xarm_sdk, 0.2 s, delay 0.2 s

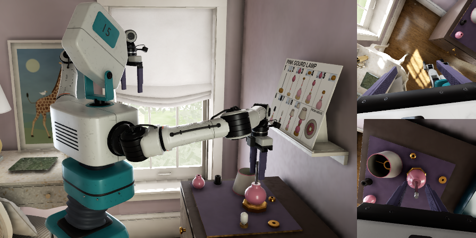R 554 -364 1010, 0 0 -100, -48 -88 0, 58. L 438 314 1296, 0 0 -100, 0 -100 0, 128. Base. Camera -514 -1009 1544, 67 70 -25, 72 -70 0
right.set_servo_cartesian([554.2, -364.2, 1010.4, 179.9, 0.0, -28.7])
right.set_gripper_position(386)
left.set_servo_cartesian([437.8, 313.5, 1295.7, -180.0, 0.1, 0.0])
left.set_gripper_position(850)
base.move(0.0, 0.0, 0.0)

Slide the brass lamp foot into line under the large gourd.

right.set_servo_cartesian([554.4, -363.8, 1012.1, 179.9, 0.0, -28.7])
right.set_gripper_position(120)
left.set_servo_cartesian([437.6, 313.6, 1295.6, -180.0, 0.0, 0.0])
base.move(0.0, 0.1, 0.0)
